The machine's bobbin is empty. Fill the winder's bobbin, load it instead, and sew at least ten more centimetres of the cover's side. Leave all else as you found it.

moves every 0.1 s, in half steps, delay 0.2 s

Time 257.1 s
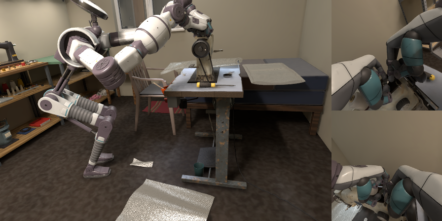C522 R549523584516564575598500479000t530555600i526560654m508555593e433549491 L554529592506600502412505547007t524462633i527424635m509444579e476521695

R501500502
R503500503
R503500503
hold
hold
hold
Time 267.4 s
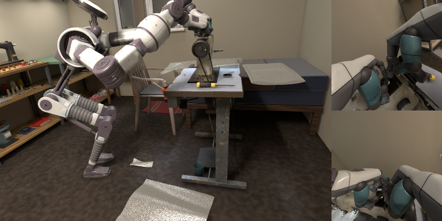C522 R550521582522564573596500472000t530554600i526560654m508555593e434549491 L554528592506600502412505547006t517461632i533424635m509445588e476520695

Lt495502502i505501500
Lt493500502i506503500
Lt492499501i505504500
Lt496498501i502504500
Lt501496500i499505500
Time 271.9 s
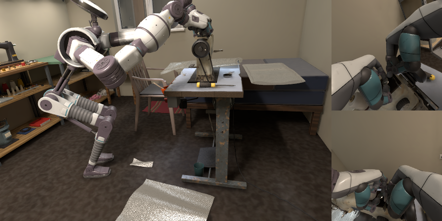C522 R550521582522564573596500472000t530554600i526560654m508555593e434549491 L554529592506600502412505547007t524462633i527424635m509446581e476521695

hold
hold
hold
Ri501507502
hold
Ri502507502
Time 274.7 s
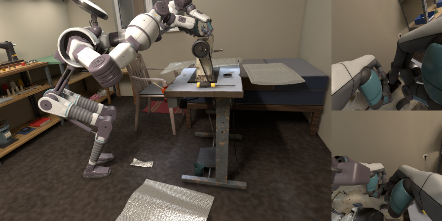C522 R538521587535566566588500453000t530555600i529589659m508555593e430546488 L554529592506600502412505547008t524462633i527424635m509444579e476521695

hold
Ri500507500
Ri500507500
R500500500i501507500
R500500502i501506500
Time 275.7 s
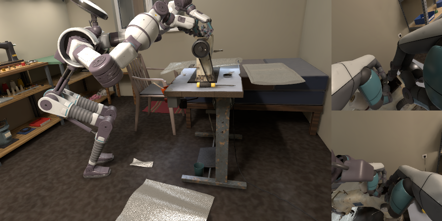C522 R538521587535567566588500453004t530555600i530603659m508555593e431546488 L554529592506600502412505547008t524462633i527424635m509444579e476521695

Ri500507499
hold
Ri500507499
Ri500507499
hold
Ri500507499
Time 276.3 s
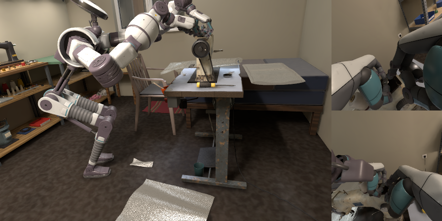C522 R538521587535567566588500453006t530555600i530608659m508555593e431546488 L554529592506600502412505547008t524462633i527424635m509444579e476521695

Ri500507499
Ri500506499
Ri500506499
Ri500506498
Ri500506498
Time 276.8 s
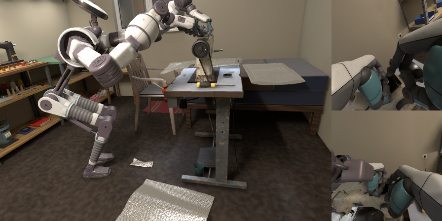C522 R538521587535567566588500453011t530555600i530618657m508555593e431546488 L554529592506600502412505547008t524462633i527424635m509444579e476521695

Ri500506498
hold
R498502501
R494504507i500507498
R489506512
R486506515
R489506512i501506498
Ri501506498
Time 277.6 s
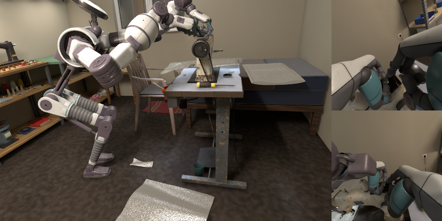C522 R536522589535567566588500453012t530555600i530621656m508555593e431546488 L554529592506600502412505547008t524462633i527424635m509444579e476521695

hold
R500500500i500507498
hold
R498500500500502500500i500506498
R496504501i500506498
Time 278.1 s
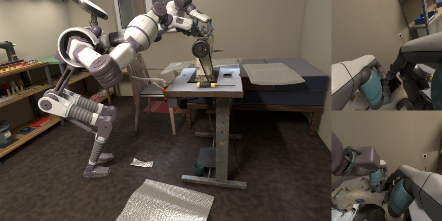C522 R535523590535567566588500453015t530555600i530626655m508555593e431547489 L554529592506600502412505547008t524462633i527424635m509444579e476521695

R493508502i500506498 L500500500
R493508502i500506498
Ri500502499
hold
Ri500498501
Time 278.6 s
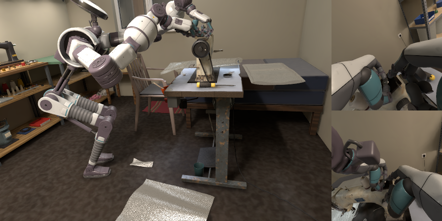C522 R534524590536567565588500452018t530555600i530632653m508555593e430547488 L554529592506600502412505547008t524462633i527424635m509444579e476521695

Ri500495501
hold
R500500502
R499502504i500494501 Lt503489496
R499502504498500501500i500491502
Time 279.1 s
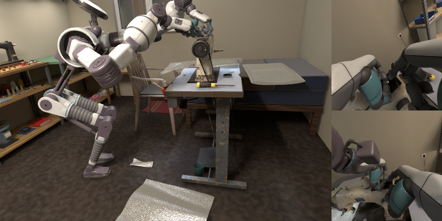C522 R534524590536567565588500452015t530555600i530627654m508555593e430547488 L554529592506600502412505547008t524462633i527424635m509444579e476521695

R499502504i500493501
R499500506i499494500
R499500506
R499500506i500496500
R499502506500498500500i500495500
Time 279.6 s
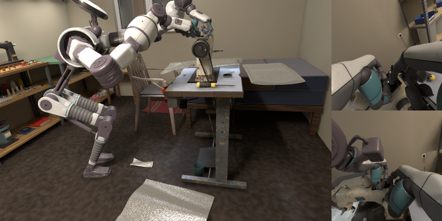C522 R534524592535568565588500452010t530555600i530616655m508555593e431547489 L554529592506600502412505547008t525462633i526424635m509444579e476521695

R499502506i500496500
R499500506
hold
R499500504
hold
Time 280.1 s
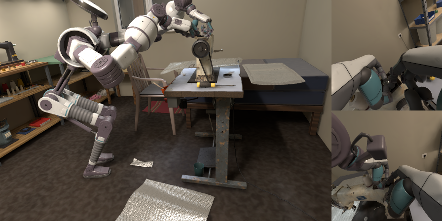C522 R534525593535568565588500453008t530555600i529613655m508555593e432547490 L554529592506600502412505547008t525462633i526424635m509444579e476521695

R500500500 L500500500
hold
hold
hold
hold
hold
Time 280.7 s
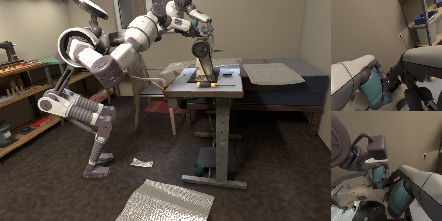C522 R534525593535568565588500453008t530555600i529613655m508555593e432547490 L554529592506600502412505547008t525462633i526424635m509444579e476521695

R498500493500496500500
R495500486502490500500
R493498480502484499500
R491498475502480500500
R491498475500482500500i499498500
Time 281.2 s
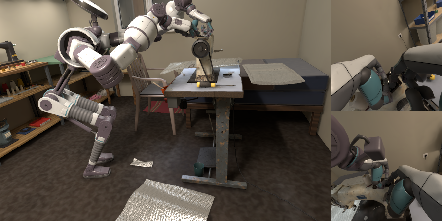C522 R533524592532567567590500457008t530555600i530612655m508555593e429547487 L554529592506600502412505547008t525462633i526424635m509444579e476521695

R493498478502488500500i498498499
R495502486502494500500i496498499
Ri494499499
hold
Ri494499500
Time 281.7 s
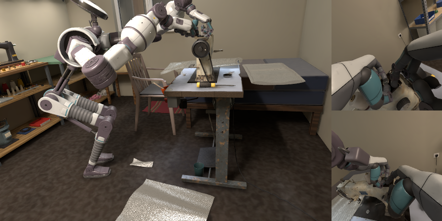C522 R531524589524566571595499469008t530555600i532611654m508555593e424546484 L554529592506600502412505547008t526462633i526424635m509444579e476521695

Ri494498501
Rt502502502i498500500m500500501
Rt517517508i498512498m499499518
R500506492t532535509i501545483m497536555
Rt537548501i504554475m497601551
Rt527550486i507543472m499623512
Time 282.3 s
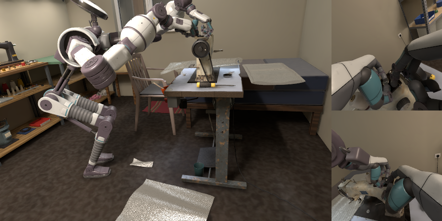C522 R531524588524566571595499469002t548572610i530630651m507558622e423546484 L554529592506600502412505547008t526462633i526424635m509444579e476521695

Rt512539478i506522481m501587480
Rt501522484i503511489m502575471
Rt499507494i501503498m502562474 Lt501493497i502512494
Rt499496506i502493507m502525493
Rt493485517i502476520m502471490
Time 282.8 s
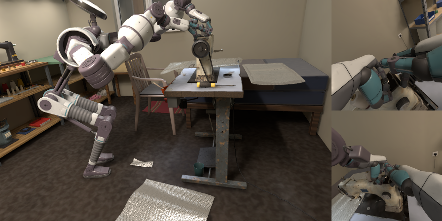C522 R527523588523567571594502467001t576626592i538675622m505619662e423546484 L554528592506600502412505547006t526460633i526422636m509444579e476521695

Rt482478522i502471522m502433450
Rt472476517i502477515m502438425
Rt479485508m501469440
Rt489492503i500490505
Rt497497501m500500492
